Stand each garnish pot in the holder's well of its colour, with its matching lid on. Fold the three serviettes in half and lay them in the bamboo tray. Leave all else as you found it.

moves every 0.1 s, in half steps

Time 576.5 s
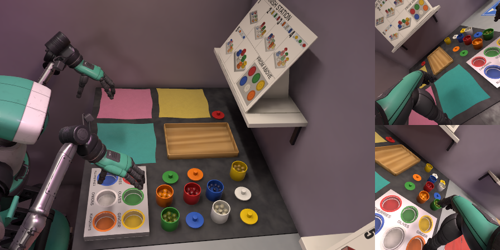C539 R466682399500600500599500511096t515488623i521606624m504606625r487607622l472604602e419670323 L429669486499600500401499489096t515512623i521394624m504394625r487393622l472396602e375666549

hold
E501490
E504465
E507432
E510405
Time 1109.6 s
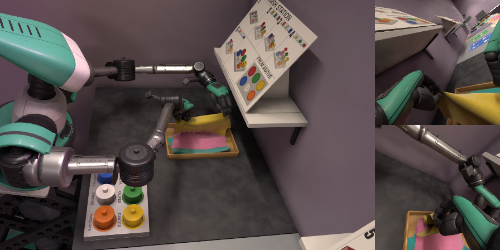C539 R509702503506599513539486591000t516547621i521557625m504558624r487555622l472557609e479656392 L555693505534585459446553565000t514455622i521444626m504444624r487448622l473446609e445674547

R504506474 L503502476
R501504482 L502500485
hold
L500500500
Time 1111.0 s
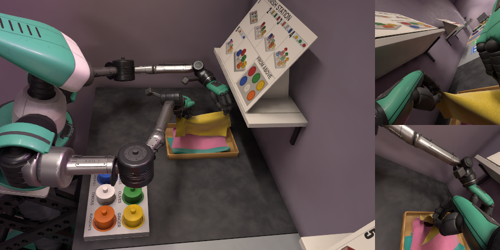C539 R510696502506599515541484590000t516547621i522557625m504558624r487554622l473556609e479653391 L555690506536582456448557564000t514455622i521444626m504444624r487448622l473446609e445674547

R500472523 L497488528495502497500
R498476527503502499500 L496492535e496492507
R497478533504502498500 L493494538498502499500
R496480542504502498500 L492494544
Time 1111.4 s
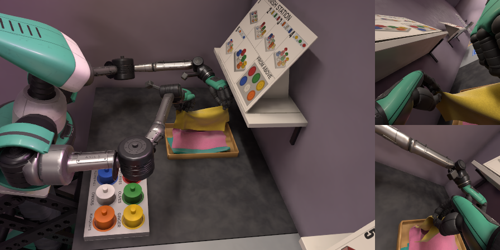C539 R510691508508598517543482589000t516547621i522557625m504558624r487554622l473556609e479651396 L554688513537581454450559563000t514455622i521444626m504444624r487448621l473446609e444673548

R494482548504502498500 L493494547498502499500
R494486548 L493496550498502499500
R494492548504502498500 L493498547
R493496547 L494500545500502500500
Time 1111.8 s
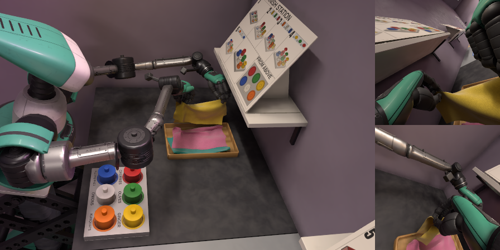C539 R509688518509598518543479588000t516547621i522557625m504558624r487554622l473556609e477650405 L553687523537580452451560563000t514455622i521444626m504444624r487448621l473446609e445672548

R493500547504500498500 L494500545
R493502547504500498500 L494500545500502500500
R492504544504500498500 L493502543
R494506536504500498500 L494502536
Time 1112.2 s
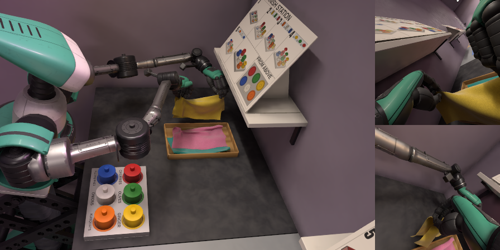C539 R508688528510597520543477587000t516547621i522557625m504558624r487554622l473556609e474651414 L552688532536580452452561563000t514455622i521444626m504444624r487448622l473446609e448669546

R496508526 L496504526502502501500
R497512517 L496506514
R498516508 L499510506503500502500
R498526503 L498516503505500503500
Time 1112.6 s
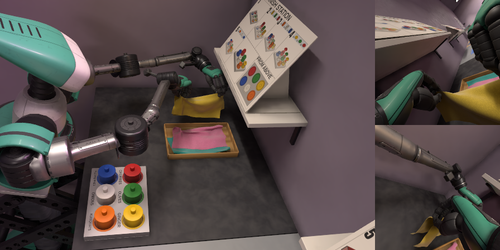C539 R507691532511597521543476587000t516547621i522557625m504558624r487554622l473556609e473652418 L552689536536580452452559565000t514455622i521444626m504444624r487448621l473446609e450666543

R499534502 L499520502506500506500
R499542502 L500526500508500507500
R499544502 L500526500509500505500
R500530500 L500516500507500504500
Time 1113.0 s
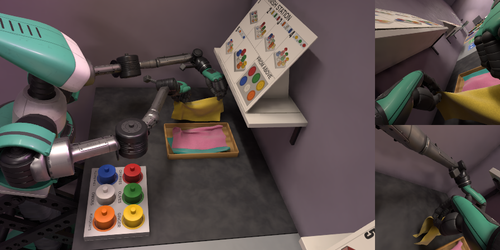C539 R507699533511597521543476587000t516547621i522557625m504558624r487554622l473556609e472656419 L552695536533584456450554567000t514455622i521444626m504444624r487448622l473446609e451666542

hold
hold
hold
hold
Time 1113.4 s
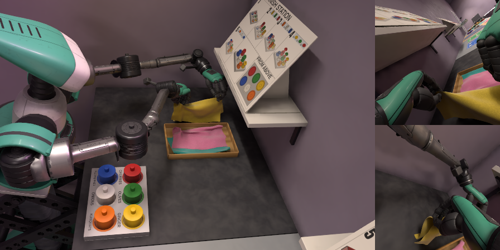C539 R507701533511597522543476587000t516547621i522557625m504558624r487554622l473556609e472657419 L552695537532585458449553568000t514455622i521444626m504444624r487448622l473446609e452666542

L500500500
hold
hold
hold
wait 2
